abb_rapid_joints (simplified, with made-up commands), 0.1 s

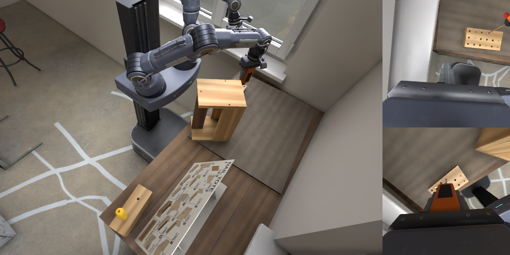R joints -39 64 22 59 -33 78 94, 430 204 203, 0 0 -100, -50 -87 0, 42. L joints 33 -20 -9 135 -8 36 -36, 255 384 213, 34 2 -94, 8 -100 1, 0. Torso joints 589. Base. Camera 647 -676 970, -26 47 -84, 79 61 9
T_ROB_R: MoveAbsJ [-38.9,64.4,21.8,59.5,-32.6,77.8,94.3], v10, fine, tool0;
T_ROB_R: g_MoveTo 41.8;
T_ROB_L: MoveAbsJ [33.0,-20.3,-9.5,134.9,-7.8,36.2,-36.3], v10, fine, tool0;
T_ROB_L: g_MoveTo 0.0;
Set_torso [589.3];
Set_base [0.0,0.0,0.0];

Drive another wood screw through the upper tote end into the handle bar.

T_ROB_R: MoveAbsJ [-39.0,64.2,21.8,59.6,-32.5,77.9,94.4], v10, fine, tool0;
T_ROB_R: g_MoveTo 32.1;
Set_base [0.1,0.0,0.0];
